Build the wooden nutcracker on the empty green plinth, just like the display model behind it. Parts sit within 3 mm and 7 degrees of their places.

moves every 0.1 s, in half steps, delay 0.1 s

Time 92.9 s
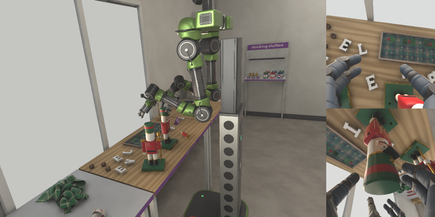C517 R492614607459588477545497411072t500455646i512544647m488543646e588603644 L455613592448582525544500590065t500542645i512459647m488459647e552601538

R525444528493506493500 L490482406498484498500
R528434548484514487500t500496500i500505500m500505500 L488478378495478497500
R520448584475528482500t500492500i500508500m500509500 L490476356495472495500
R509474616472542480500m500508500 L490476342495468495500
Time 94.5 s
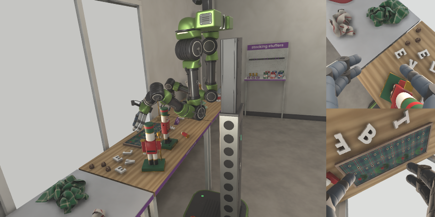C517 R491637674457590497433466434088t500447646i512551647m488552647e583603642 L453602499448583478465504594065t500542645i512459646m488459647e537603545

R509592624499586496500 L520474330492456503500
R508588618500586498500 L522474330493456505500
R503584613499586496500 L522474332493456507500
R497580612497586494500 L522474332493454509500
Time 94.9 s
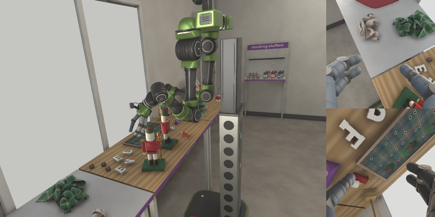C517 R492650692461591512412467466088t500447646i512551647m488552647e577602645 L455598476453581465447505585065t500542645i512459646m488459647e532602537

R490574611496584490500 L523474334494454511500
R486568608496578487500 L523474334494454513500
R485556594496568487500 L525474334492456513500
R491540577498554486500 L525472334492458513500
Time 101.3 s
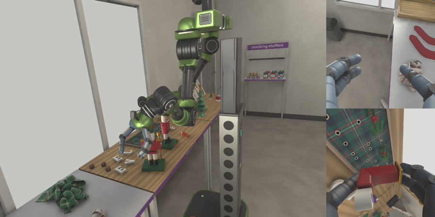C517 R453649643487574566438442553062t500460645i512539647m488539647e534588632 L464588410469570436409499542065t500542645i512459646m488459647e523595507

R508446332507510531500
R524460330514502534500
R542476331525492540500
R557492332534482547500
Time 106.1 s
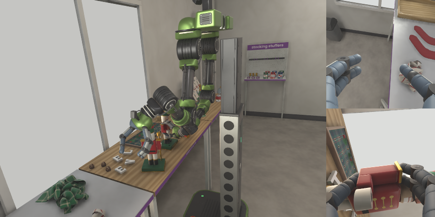C517 R488646595421490560508401493062t500460645i512539646m488539646e576601628 L464588410469570436409498542065t500542645i512459646m488459647e523595507

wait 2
Rt500517498i500485498m500486498
Rt500499500i500499500m500499500
Rt500499500i500501500m500501500
Rt500498500i500503500m500503500
Rt500497500i500503500m500503500
Rt500493500i500508500m500508500
Rt500492500i500508500m500508500
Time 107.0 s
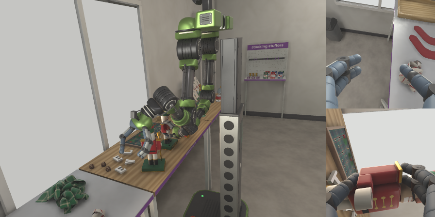C517 R488646595421490560508401493068t500457645i512542647m488542646e576601628 L464588410469570436409498542065t500542645i512459647m488459647e523595507

Ri500506500m500506500
Rt500497501
hold
hold
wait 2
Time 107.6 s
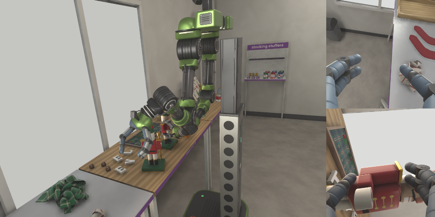C517 R488646595421490560508401493083t500449646i512549647m488549647e576601628 L464588410469570436409498542065t500542645i512459646m488459647e523595507

R517502491
R537504482500500498500
R570508480498500490500
R598508490499500480500t500503500i500496500m500496500
R623498518496504466500t500511500i500488500m500488500
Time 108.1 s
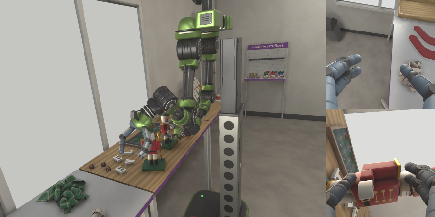C517 R492647592421491560506400494083t500449646i512549647m488549647e576601628 L464588410469570436409498542065t500542645i512459646m488459647e523595507

R634482546491508459500m500488500
R611452581479520461500t500511500i500488500m500488500
R575422607466532469500t500511500i500488500m500488500
R529398623459546483500t500503500i500497500m500497500
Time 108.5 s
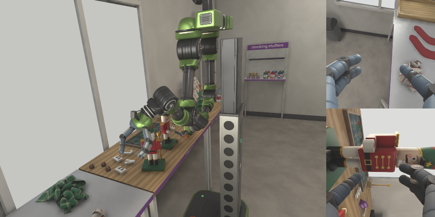C517 R511645597423509563487401498061t500459646i512538647m488538647e583603640 L465588409469570436409498542065t500542645i512459646m488459647e523595507

R498388632453556496500t500514497i500490498m500490498
R476386636451562508500t500505500i500497500m500497500
R467390641452566514500t500512497i500491498m500491498
R464400648452568518500t500499501i500501501m500501501
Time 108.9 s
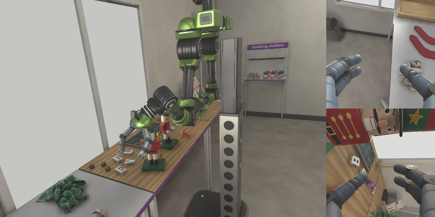C517 R513628619445533577486406530040t500471645i512529646m488528646e592602652 L464588410469570436409498542065t500542645i512459646m488459647e523595507

R461410657450568518500i500501501m500501501
R458428661446566515500
R455444666441562514500
R453462668440556514500
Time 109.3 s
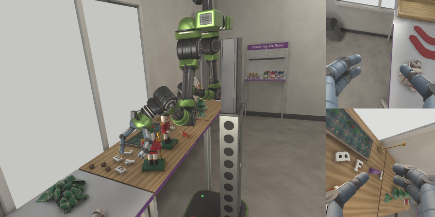C517 R508616640468549581506416553041t500471645i512529647m488529647e595602649 L465588410469570436409498542065t500542645i512459646m488459647e523595507

R452472670440552516500
R454480674442550520500
R457482678447550521500
R458484682451548522500
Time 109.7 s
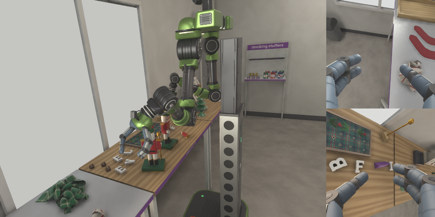C517 R500612668488575565533441574042t500470646i512529647m488529647e586603642 L464588410469570436409498542065t500542645i512459647m488459647e523595507

R456486684455546524500
R447492681457540521500
R436496675459534521500
R422502665463530520500
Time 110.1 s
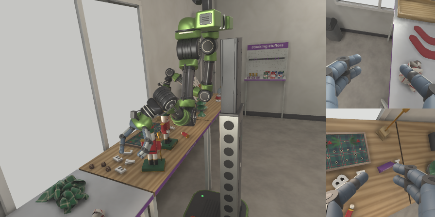C517 R493611691492587549554463575042t500470646i512529647m488529647e573602647 L464588410469570436409498542065t500542645i512459646m488459647e523595507

R413508657465526522500
R410514651472528525500
R411518645478532528500
R426518628486532525500
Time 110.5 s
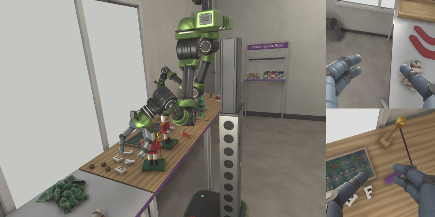C517 R478612719487594531570487570042t500470646i512529647m488529647e556595666 L464588410469570436409499542065t500542645i512459646m488459647e523595507

R443518607491530522500
R466512575496522515500
R483508541
hold
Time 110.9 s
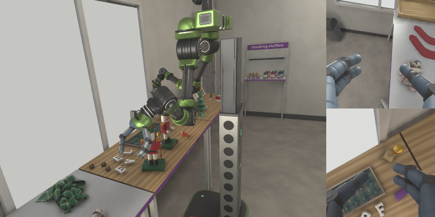C517 R469615735482594527581498559042t500470646i512529647m488529647e552591673 L464588410469570436409499542065t500542645i512459646m488459647e523595507

R499500504
R500500500500500502500
hold
hold
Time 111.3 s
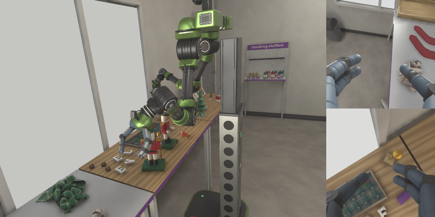C517 R468615736481594528582499558042t500470646i512529647m488529647e552591674 L464588410469570436409498542065t500542645i512459646m488459647e523595507

hold
B494496500
B482488500
B470480500
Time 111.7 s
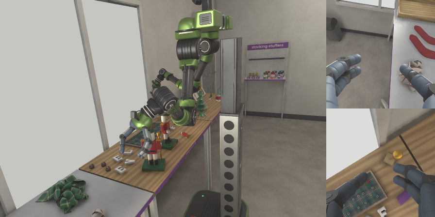C517 R469616736481594528582499558042t500470646i512529647m488529647e553591674 L465589410469570436409499542065t500542645i512459646m488459647e523595507

L519492503500500502500 B465477500
L521490503 B469480500
B481488500
hold
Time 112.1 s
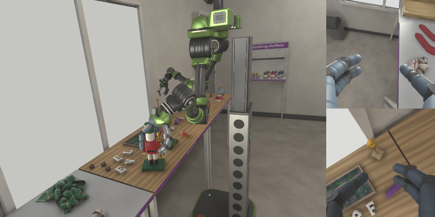C517 R490614738480594528582501558042t500470646i512529647m488529647e571591676 L487586412468570436409497542065t500542645i512459646m488459647e541595509

hold
R473508496
hold
hold
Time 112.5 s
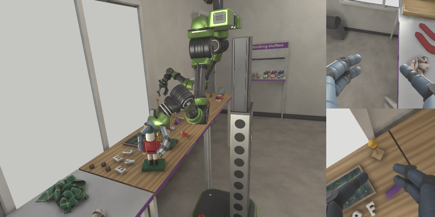C517 R484616738481594528581499558042t500470646i512529647m488529647e570591676 L480589412469571436409499542065t500542645i512459646m488459647e540594509

hold
hold
hold
hold
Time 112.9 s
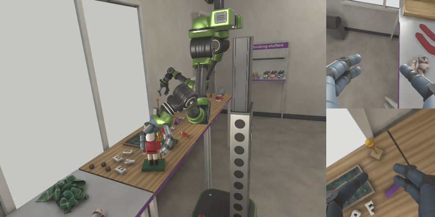C517 R488615738480594528582500558042t500470646i512529647m488529647e570591676 L484587412469570436409498542065t500542645i512459646m488459647e541595509

hold
hold
hold
hold
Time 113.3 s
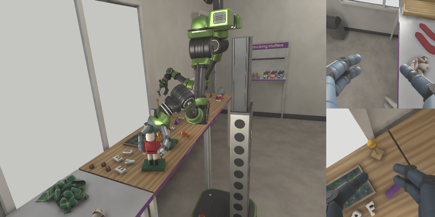C517 R486616738481594528582499558042t500470646i512529647m488529647e570591676 L482588412469571436409499542065t500542645i512459646m488459647e541595509

R505498503 L508496501
R490506512
R472514525
R454524540
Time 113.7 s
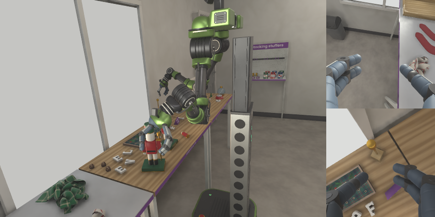C517 R486616739481594528582500558042t500470646i512529647m488529647e570591676 L483588412469570436409498542065t500542645i512459646m488459647e541595509

R444530550
R444528550
R453524544502500502500
R470516529
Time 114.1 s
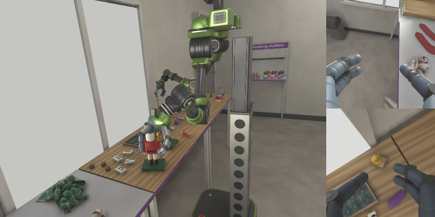C517 R476621747481594528582499558042t500470646i512529647m488529647e562585683 L482588412469570436409498542065t500542645i512459646m488459647e541595509

hold
hold
hold
hold
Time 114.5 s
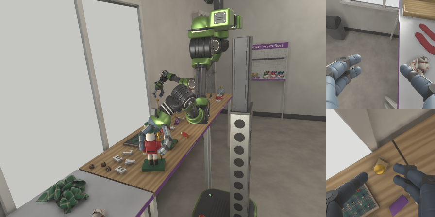C517 R474622748480594529582499558042t500470646i512529647m488529647e561583684 L482588412469570436409498542065t500542645i512459646m488459647e541595509

hold
R502498502
hold
hold
R502498500
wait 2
R498514502
R496528503
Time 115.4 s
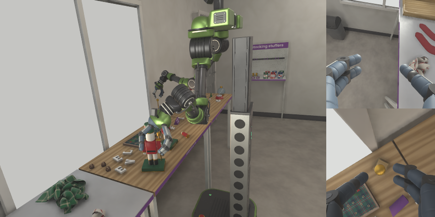C517 R473622749480594529582499558042t500470646i512529647m488529647e561583684 L482588412469570436409498542065t500542645i512459646m488459647e541595509

R495538505
R497540505
R497536507
R499530504
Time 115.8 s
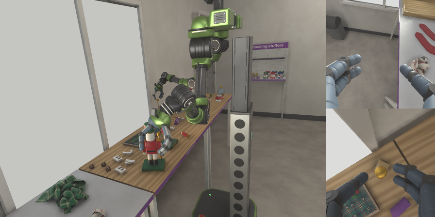C517 R472628749480594529582499558042t500470646i512529647m488529647e560583684 L482588412469570436409498542065t500542645i512459646m488459647e541595509

R501520504
hold
hold
Rt500504500i500495500m500495500
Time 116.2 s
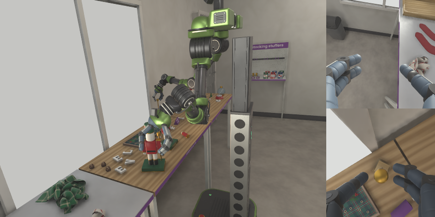C517 R472631750480594529582499558042t500470646i512529647m488529647e560582684 L482588412469570436409498542065t500542645i512459646m488459647e541595509

Rt500505500i500494500
Rt500505500m500494500
Rt500505500i500494500m500494500
Rt500505500i500494500m500495500
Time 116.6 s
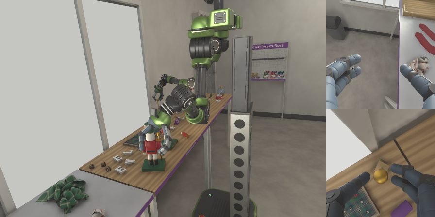C517 R472631750480594529582499558032t500475646i512524647m488524647e560582684 L482588412469570436409498542065t500542645i512459646m488459647e541595509

Rt500505500i500494500m500494500
Rt500505500i500494500m500494500
Rt500505500i500494500m500494500
Rt500505500i500494500m500494500
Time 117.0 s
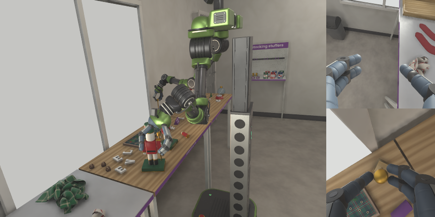C517 R472631750480594529582499558021t500480646i512518647m488518647e560582684 L482588412469570436409498542065t500542645i512459646m488459647e541595509

Rt500501500i500494500m500499500
Rt500503499i500497499m500497499
Rt500506498i500496498m500495498
Rt500509496i500495497m500494497
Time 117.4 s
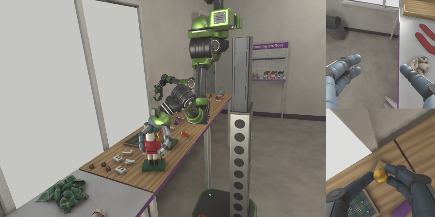C517 R472631750480594529582499558017t500481646i512514648m488516647e560582684 L482588412469570436409498542065t500542645i512459646m488459647e541595509

Rt500507497i500496498m500495498
Rt500507498i500494498
Rm500494498
Rt500507498
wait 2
R502480500t500508497
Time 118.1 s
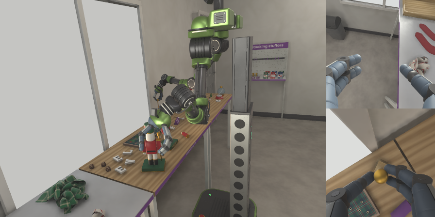C517 R472631750480594529582499558016t500482645i512515647m488515647e560582684 L482588412469570436409498542065t500542645i512459646m488459647e541595509

R504458497
R504432487500494500500i500493497m500493498
R507418466502486500500
R513428423510466498500
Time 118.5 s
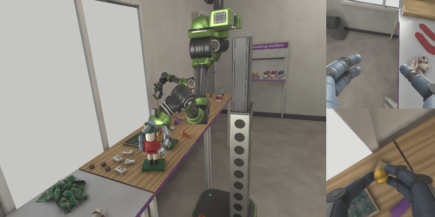C517 R472623748480594529580499560015t500483645i512514647m488515647e560583684 L482588412469570436409498542065t500542645i512459646m488459647e541595509

R523450383518448497500t500508497
R535478360528432497500t500509497i500492498
R543496359534424498500m500492498
R549512372538420500500
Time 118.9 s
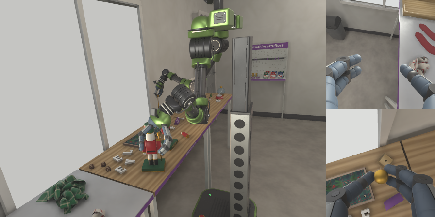C517 R476617729471590533558489581015t500483645i512515647m488515647e566590673 L482588412469570436409498542065t500542645i512459646m488459647e541595509

R552524386543420501500i500492497
R552532400545420503500
R550534409545420503500
R547534415543420503500
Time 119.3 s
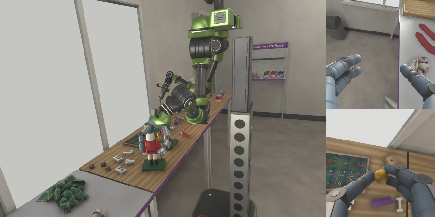C517 R483621713455581537520468593015t500483645i512514647m488515647e578598661 L482588412469570436409498542065t500542645i512459646m488459647e541595509

R543532416543420503500
R541532416541420503500
R539532416541420501500
R537530419539418502500
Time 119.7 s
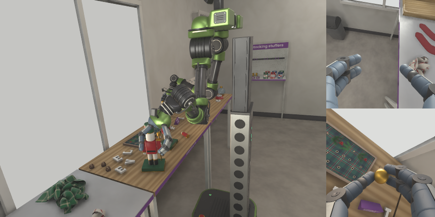C517 R488625701440573533486450586015t500483645i512514647m488515647e587601654 L482588412469570436409498542065t500542645i512459646m488459647e541595509

R535528419536416500500
R535526421534416498500
R534522423534414496500
R532520428532414497500
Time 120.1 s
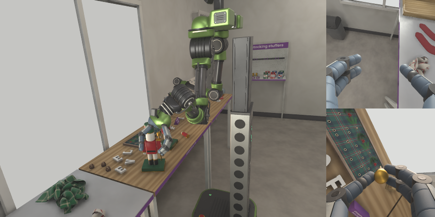C517 R493630688429568518453435560015t500483645i512514647m488515647e596602648 L482588412469570436409498542065t500542645i512459646m488459647e541595509

R531516430532414497500
R530512436530414497500
R529510442530414497500
R528506449532414495500
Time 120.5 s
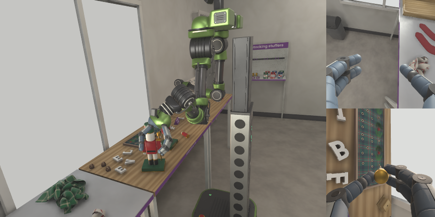C517 R497632677427568495433429521015t500483645i512514647m488515647e600603645 L482588412469570436409498542065t500542645i512459646m488459647e541595509

R527502455532414497500
R526498459532414497500
R523496466532414497500
R521494470532416495500
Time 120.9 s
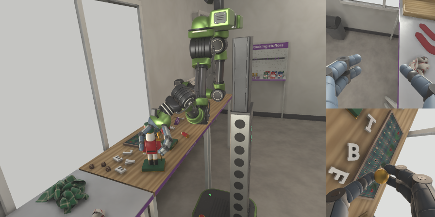C517 R501633668437573473433431471015t500483645i512514647m488515647e601603645 L482588412469570436409498542065t500542645i512459646m488459647e541595509

R518492475534416494500
R512488478534416494500
R509486480534414496500
R503482481534416494500
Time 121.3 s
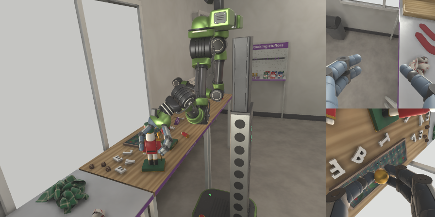C517 R503632664452579462450440438015t500483645i512514647m488515647e599603645 L482588412469570436409498542065t500542645i512459646m488459647e541595509

R495480481536416494500
R486474478536416494500
R477470471536416494500
R463460464536416494500
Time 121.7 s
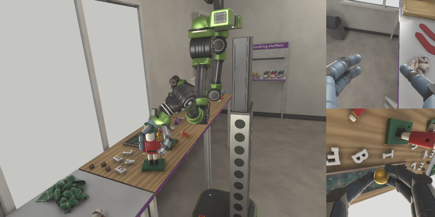C517 R503629661473588460484455412015t500483645i512514647m488515647e594602646 L482588412469570436409498542065t500542645i512459646m488459647e541595509

R452454453536416496500
R440444433536418496500
R431434414536418498500
R425424393533422501500
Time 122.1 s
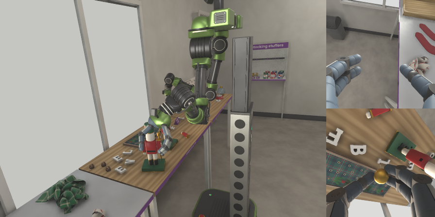C517 R493620651493596472530475408015t500483645i512514647m488515647e580600646 L482588412469570436409498542065t500542645i512459646m488459647e541595509

R426420376529426501500
R434418363525432502500
R445416355523436502500
R460418348519442503500
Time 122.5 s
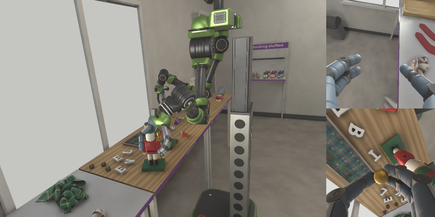C517 R483610635501599485560487421015t500483645i512514647m488515647e569597641 L482588412469570436409498542065t500542645i512459646m488459647e541595509

R476420344517446503500
R492422341516446501500
R510424340518446499500
R533430348524440496500
